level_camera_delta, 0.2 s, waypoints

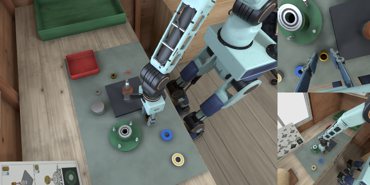R 59 709 320, 0 100 0, -36 0 93, 44. Base. Camera 748, 2 85 52, 100 -3 0

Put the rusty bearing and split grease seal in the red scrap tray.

R500489500500500500500 B500500500
